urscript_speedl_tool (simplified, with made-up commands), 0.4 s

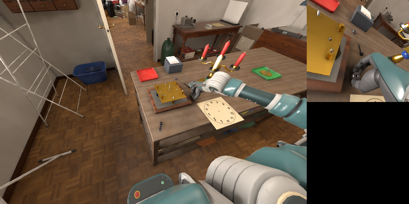R 260 479 448, 0 100 0, 0 0 100, 17, tips 15 30 125, 24 61 126, 6 63 125, -10 43 56, -22 42 51. Base. Head -20 50. Camera 1353, 0 77 64, 100 0 0

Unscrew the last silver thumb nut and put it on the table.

speedl(in_tool([0.001, -0.001, 0.022, 0.01, 0.01, 0.01]), a=5)
rq_move(250)
set_thumb([-0.001, -0.004, 0.001])
set_index([0.000, 0.003, 0.002])
set_middle([0.000, 0.000, 0.000])
set_ring([0.000, 0.000, 0.000])
set_little([0.000, 0.000, 0.000])
set_base([0.000, 0.000, 0.000])
set_head([0.00, 0.00])
